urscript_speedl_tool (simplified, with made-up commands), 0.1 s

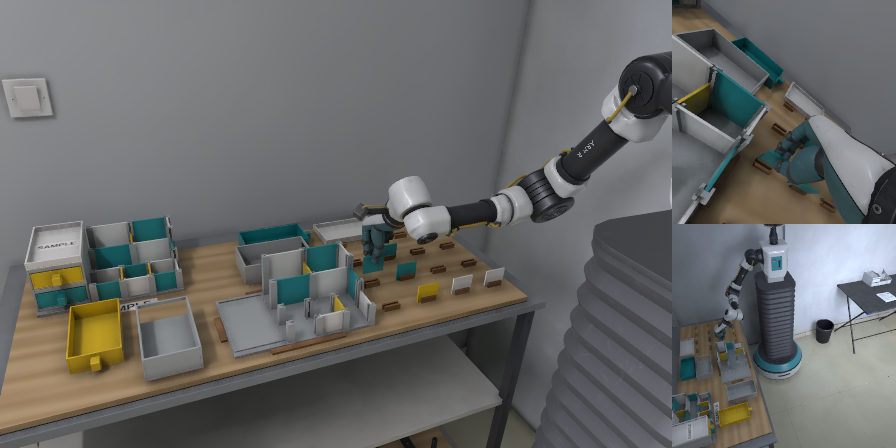R 109 597 1031, 0 100 0, -39 0 92, 0, tips 15 39 125, 23 53 126, 7 53 126, -10 40 58, -21 40 53. Base. Camera 692, 2 44 90, 100 -3 0

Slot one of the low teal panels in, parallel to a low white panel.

speedl(in_tool([0.031, -0.027, -0.194, -0.05, -0.01, 0.00]), a=5)
rq_move(255)
set_thumb([0.000, 0.000, 0.000])
set_index([0.000, 0.000, 0.000])
set_middle([0.000, 0.000, 0.000])
set_ring([0.000, 0.000, 0.000])
set_little([-0.002, 0.004, -0.009])
set_base([0.000, 0.000, 0.00])
